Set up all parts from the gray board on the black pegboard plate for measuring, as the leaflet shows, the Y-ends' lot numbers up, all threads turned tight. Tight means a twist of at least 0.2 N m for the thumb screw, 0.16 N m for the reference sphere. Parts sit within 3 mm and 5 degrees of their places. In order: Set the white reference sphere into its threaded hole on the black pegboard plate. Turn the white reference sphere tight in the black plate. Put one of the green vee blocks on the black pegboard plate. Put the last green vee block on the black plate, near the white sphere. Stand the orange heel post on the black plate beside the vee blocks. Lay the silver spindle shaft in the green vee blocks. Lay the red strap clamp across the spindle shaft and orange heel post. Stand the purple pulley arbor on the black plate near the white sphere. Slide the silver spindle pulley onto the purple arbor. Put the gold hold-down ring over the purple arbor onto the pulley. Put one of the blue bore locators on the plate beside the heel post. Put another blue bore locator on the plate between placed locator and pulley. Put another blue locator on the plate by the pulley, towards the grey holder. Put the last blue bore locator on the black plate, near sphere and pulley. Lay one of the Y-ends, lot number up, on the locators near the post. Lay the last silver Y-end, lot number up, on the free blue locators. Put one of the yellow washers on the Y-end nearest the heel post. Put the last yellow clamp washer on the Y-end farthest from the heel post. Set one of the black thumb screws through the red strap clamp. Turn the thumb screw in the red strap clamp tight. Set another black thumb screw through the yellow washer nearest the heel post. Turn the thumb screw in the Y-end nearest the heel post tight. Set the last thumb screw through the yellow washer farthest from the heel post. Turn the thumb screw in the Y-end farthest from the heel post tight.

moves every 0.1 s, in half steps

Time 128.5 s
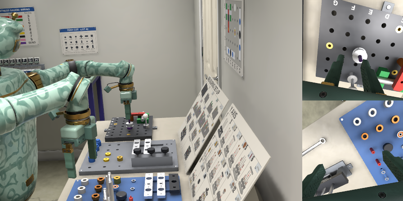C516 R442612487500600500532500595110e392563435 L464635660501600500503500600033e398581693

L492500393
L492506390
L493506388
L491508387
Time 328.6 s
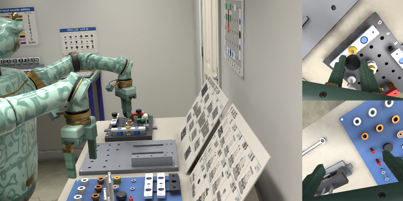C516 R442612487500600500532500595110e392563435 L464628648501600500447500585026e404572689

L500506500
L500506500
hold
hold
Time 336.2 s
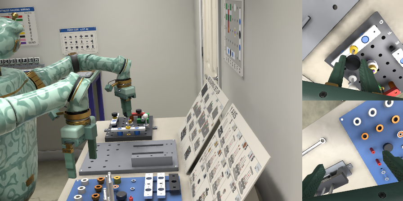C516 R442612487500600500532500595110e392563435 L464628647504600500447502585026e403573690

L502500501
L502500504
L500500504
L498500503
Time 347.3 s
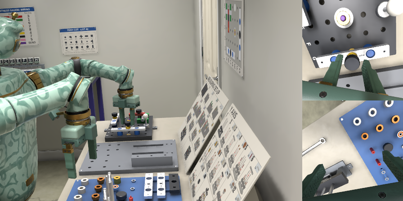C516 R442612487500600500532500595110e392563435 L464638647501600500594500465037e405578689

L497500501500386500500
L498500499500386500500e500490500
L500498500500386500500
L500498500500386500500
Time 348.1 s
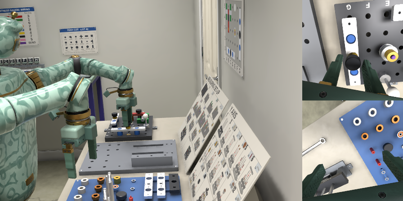C516 R442612487500600500532500595110e392563435 L464638647501600500524500597037e405576689

L498498499500388500500
L497500501500386500500
L499500502500386500500
L500498500500386500500
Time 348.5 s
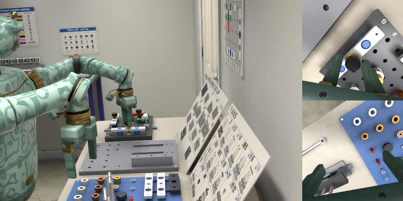C516 R442612487500600500532500595110e392563435 L463638647501600500444500583037e405575689

L500498500500386500500
L500500500500386500500
L498500499500412500500
L498498499500456500500
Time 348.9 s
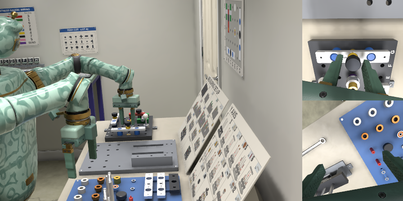C516 R442612487500600500532500595110e392563435 L464638647500600501404500526037e405574689

hold
hold
hold
L499500502500500500463
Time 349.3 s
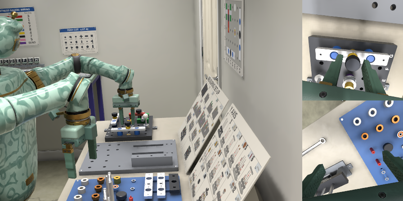C516 R442612487500600500532500595110e392563435 L464638647500600500401500516037e405574689

hold
hold
hold
L500498500500526500500
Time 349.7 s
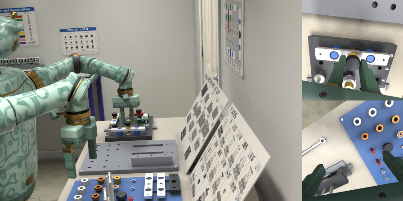C516 R442612487500600500532500595110e392563435 L463638647500600500402500517026e405574689

L500498500500570500500
L500498500500602500500
L500498500500612500500
L500498500500614500500
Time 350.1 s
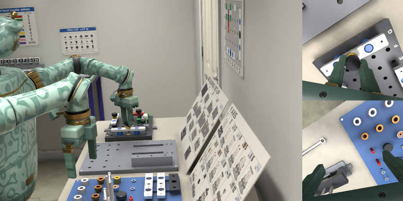C516 R442612487500600500532500595110e392563435 L463638647500600501438500579026e405576689

L500498500500614500500e499502502
L500498500500614500500
L500498500500614500500
L500498500500614500500
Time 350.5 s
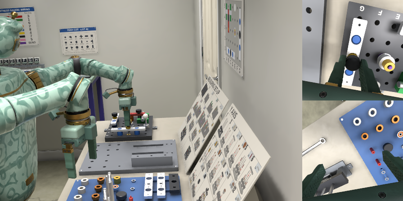C516 R442612487500600500532500595110e392563435 L463638647501600501517499599026e405577689

L500498500500614500500
L501498498499614502500
L501498498499614502500e502500501
L501498498500614500500
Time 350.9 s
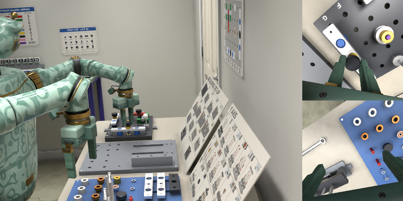C516 R442612487500600500532500595110e392563435 L463638648500600501585499553026e405578689

L499498497500614500500
L498498499500614500500
L498498499500614500500
L499498497500614500500e499498502
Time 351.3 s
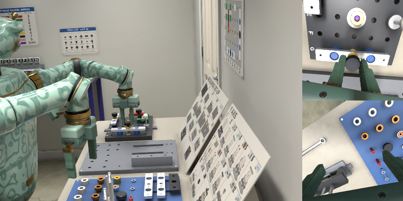C516 R442612487500600500532500595110e392563435 L463638648501600501596500473026e405579690

L499498497499614502500
L499498497499614502500
L499498497500614500500
L499498497500614500500
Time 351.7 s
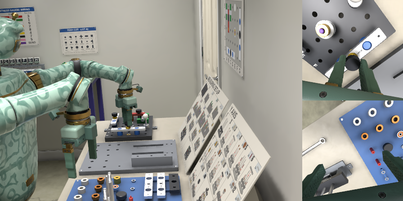C516 R442612487500600500532500595110e392563435 L463638648501600501544500410026e405580690

L498498499500614500500
L498498499500614500500
L499498497499614502500e499496502
L499498497499612502500
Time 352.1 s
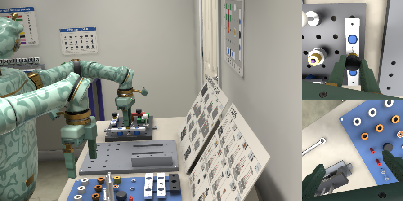C516 R442612487500600500532500595110e392563435 L463638647500600501463501407026e405580690

L499498497500614500500
L498498499500590500500
L498498499500544500500
L498498499500512500511
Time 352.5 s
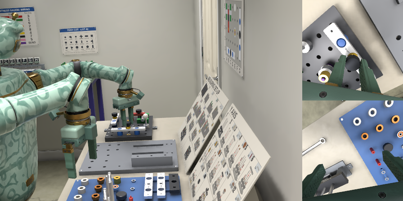C516 R442612487500600500532500595110e392563435 L463638647501600501422501437026e405581690

hold
hold
L500498500
L500498500500474500500
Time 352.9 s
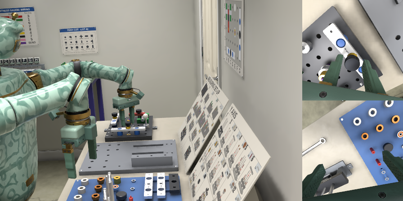C516 R442612487500600500532500595110e392563435 L464638647501600501423501436037e405581690

L500498500500430500500
L500500500500398500500
L499500502500388500500
L499500502500386500500
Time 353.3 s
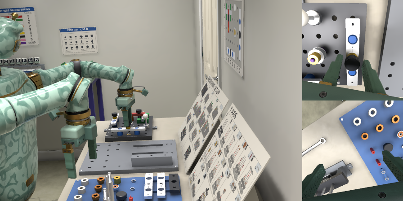C516 R442612487500600500532500595110e392563435 L464638647500600501486501401037e405581689

L498498499500386500500e500492500
L498498499501386498500
L500498500501386498500
L499500502500386500500
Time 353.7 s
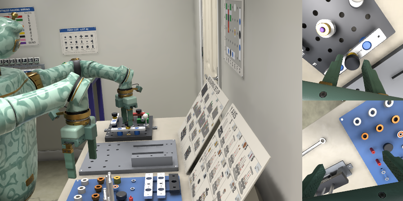C516 R442612487500600500532500595110e392563435 L464638647501600501564500423037e405580690

L500500500500386500500
L498500499500388500500e503490499
L498498499500388500500
L498498499500386500500
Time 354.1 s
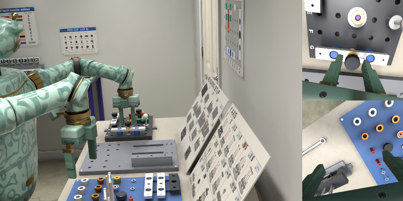C516 R442612487500600500532500595110e392563435 L464638647501600500599499485037e405578689

L497500501500386500500
L499498502500386500500
L500498500500386500500
L500498500500386500500
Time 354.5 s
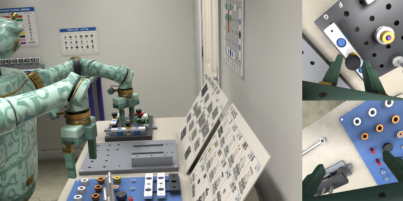C516 R442612487500600500532500595110e392563435 L464638647501600500570499571037e405578689

L500500500500386500500e503490499
L498500499500386500500
L498498499500386500500
L499498502500386500500
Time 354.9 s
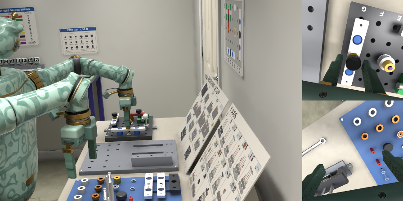C516 R442612487500600500532500595110e392563435 L463638647500600501493500600037e405576689

L499498502500388500500
L500500500500388500500e500492500
L498500499500386500500
L498498499500386500500
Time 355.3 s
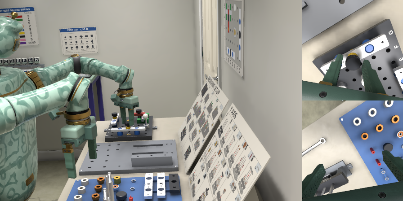C516 R442612487500600500532500595110e392563435 L463638647500600500421500562037e405575689

L498500499500386500500
L500498500501412498500
L500498500501456498500
L499498502500488500500
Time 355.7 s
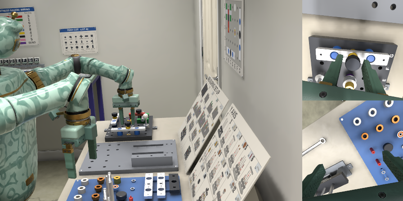C516 R442612487500600500532500595110e392563435 L464638647501600501401501516037e405575689

Re499500502 Le500492500
L498500499
hold
hold
hold
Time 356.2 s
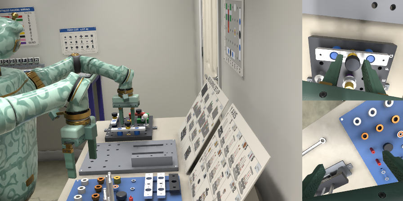C516 R442612487500600500532500595110e392563435 L463638647500600501401500516037e405574689

L500502500500500500463
hold
L498500499
hold
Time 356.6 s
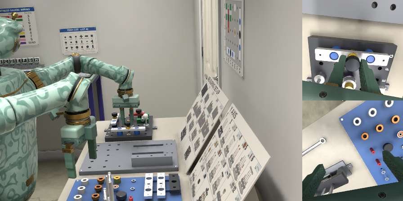C516 R442612487500600500532500595110e392563435 L463638647500600501401500516026e405574689

L500500500500508500500
L500500500500546500500
L500500500500588500500
L500500500500610500500
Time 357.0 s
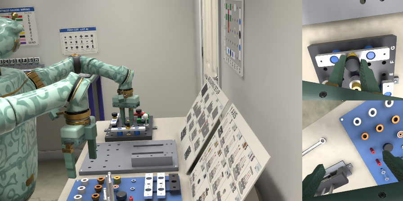C516 R442612487500600500532500595110e392563435 L463638647500600501407500538026e405575689

L500500500500614500500
L501500498500614500500
L501500498500614500500
L501498498500612500500e499502502
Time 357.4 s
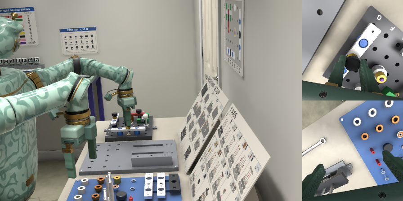C516 R442612487500600500532500595110e392563435 L463639647501600501476499597026e405577689

L501498498499614502500
L501498498499614502500
L502498497500614500500
L500498496498614499500
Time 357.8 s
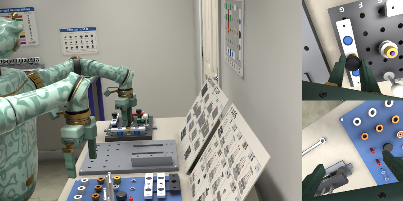C516 R442612487500600500532500595110e392563435 L463639648500600501556499583026e405578689

L500498496498614499500e499498502
L500498496498614499500
L500498496497614501500
L500498496499614502500
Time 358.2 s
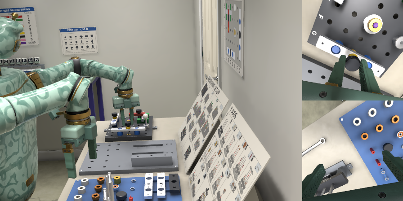C516 R442612487500600500532500595110e392563435 L463639648501600501597499525026e405578689

L499498495500614500500
L499498495500614500500
L499498495497614501500
L499498495497614501500
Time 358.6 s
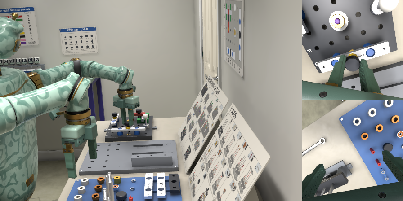C516 R442612487500600500532500595110e392563435 L464639648501600501577500436026e405580690

L499498495499614502500e503496499
L499498495499614502500
L498498496499614502500
L498498496500614500500
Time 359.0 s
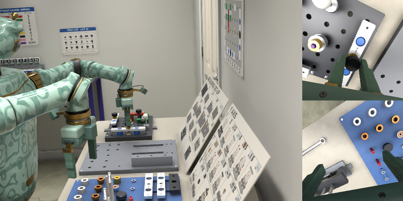C516 R442612487500600500532500595110e392563435 L464639648500600501504501400026e405580689

L498498496500614500500
L498498496500614500500
L498498496499606502500
L498498496499568502500
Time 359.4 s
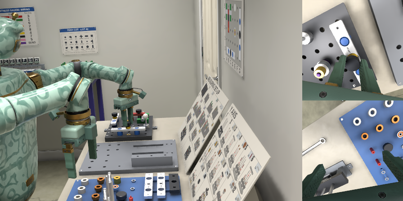C516 R442612487500600500532500595110e392563435 L464639647501600501430501429026e405581689

L497498498500526500511
hold
L498498499
hold
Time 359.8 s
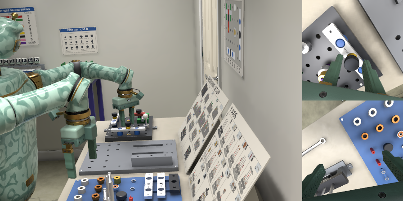C516 R442612487500600500532500595110e392563435 L463639647501600501422501437037e405582690

L500500500499492502500
L498498499500452500500
L498498499500410500500e500492500
L500498500500390500500
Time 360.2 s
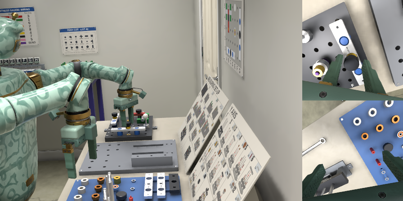C516 R442612487500600500532500595110e392563435 L463638647500600501447501415037e405581689

L500500500500388500500
L500500500501388498500
L500500500501386498500
L497498501500386500500e499488502
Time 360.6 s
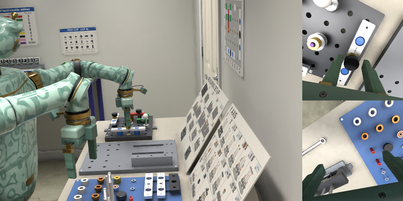C516 R442612487500600500532500595110e392563435 L464639647501600501527501404037e405580689

L497498501500386500500
L500498500500386500500
L500500500500386500500
L498500499500386500500
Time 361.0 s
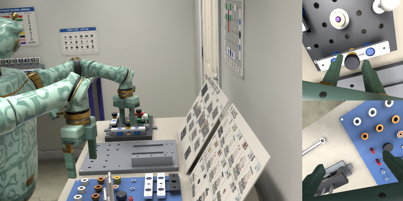C516 R442612487500600500532500595110e392563435 L464639647500600500590500456037e405579689

L498500499500386500500
L500498500500386500500
L499498502500386500500
L499498502500386500500e503488499
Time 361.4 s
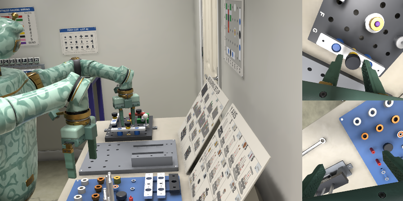C516 R442612487500600500532500595110e392563435 L464638647501600500596499527037e405578689

L498500499500388500500
L498498499500386500500
L497500501500386500500
L499498502500386500500
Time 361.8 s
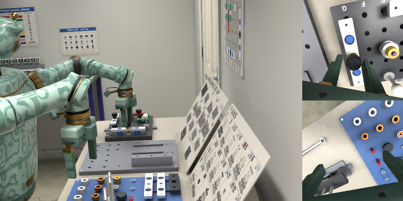C516 R442612487500600500532500595110e392563435 L463639647501600500535499594037e405577689

L500498500500386500500
L500500500500386500500
L500500500500386500500e502490501
L498498499500388500500
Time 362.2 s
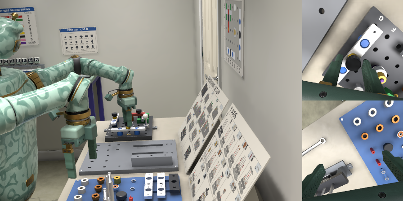C516 R442612487500600500532500595110e392563435 L464639647500600501453500588037e405576689

L498498499500388500500
L498500499500386500500
L500500500500394500500
L500498500500434500500
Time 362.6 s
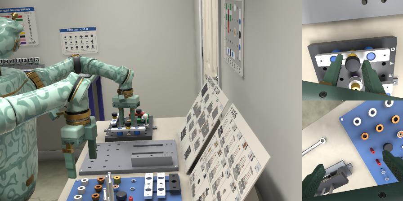C516 R442612487500600500532500595110e392563435 L463639647500600500404500527037e405575689

L499498502500474500500
hold
hold
hold
L500500500500502500463
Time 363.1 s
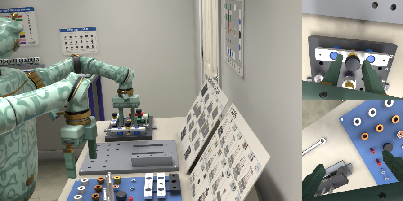C516 R442612487500600500532500595110e392563435 L464638647500600500401500516037e405575689

hold
L500498500
hold
L500498500500508500500
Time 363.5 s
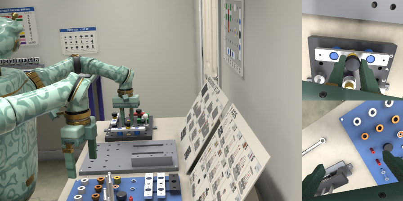C516 R442612487500600500532500595110e392563435 L463639647500600500401500517026e405575689

L500498500500546500500
L500498500500588500500e499502502
L500498500500608500500
L500498500500614500500
